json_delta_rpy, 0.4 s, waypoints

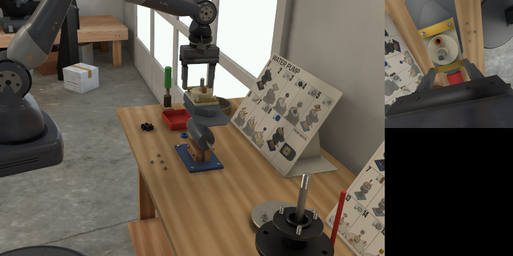R 576 -129 236, -1 0 -100, -98 22 1, 71. Base. Camera -101 -1210 700, 47 77 -43, 86 -51 4

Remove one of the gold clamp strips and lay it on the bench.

{"arm": {"position": {"x": -28.0, "y": 15.6, "z": 17.7}, "rotation": {"roll": 0.2, "pitch": -0.1, "yaw": 12.3}, "grip": 0.56}, "base": {"forward": 0.1, "left": -0.2, "turn_left": 0.0}}
